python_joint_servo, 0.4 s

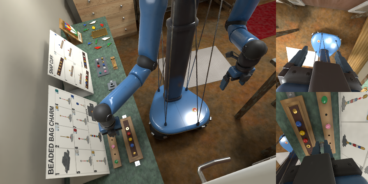R joints 48 8 90 0 -97 -52, 353 -518 63, 0 -1 -100, 7 -100 1, 16. L joints -25 -17 130 0 -113 25, 293 115 143, 0 0 -100, 0 -100 0, 94. Torso joints 771. Base. Camera 668 -386 817, -57 4 -82, 22 97 -11
right.servo_j([0.834, 0.137, 1.569, -0.004, -1.702, -0.902])
right.gripper.move(0.016)
left.servo_j([-0.440, -0.300, 2.269, 0.000, -1.969, 0.440])
left.gripper.move(0.094)
torso.move(0.771)
base.move(0.000, 0.000, 0.000)

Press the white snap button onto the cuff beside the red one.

right.servo_j([0.776, -0.017, 1.773, -0.003, -1.757, -0.844])
right.gripper.move(0.008)
left.servo_j([-0.442, -0.298, 2.267, -0.001, -1.970, 0.442])
